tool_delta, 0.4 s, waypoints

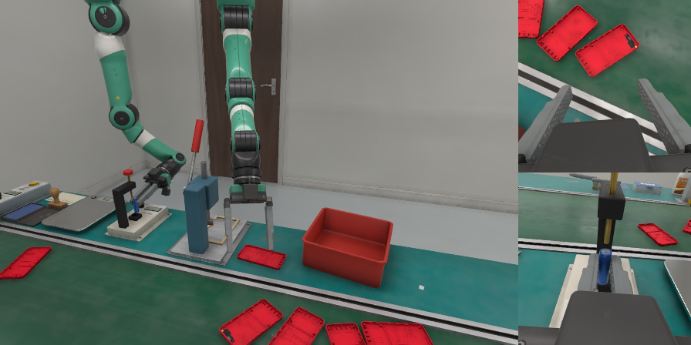R -386 431 855, -29 23 -93, -95 0 30, 13. L -18 397 568, 6 82 -57, -98 -7 -20, 80. Base. Camera 1274, 0 36 93, 100 0 0

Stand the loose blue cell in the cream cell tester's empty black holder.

R500499510501499500487 L500500499 B500500500
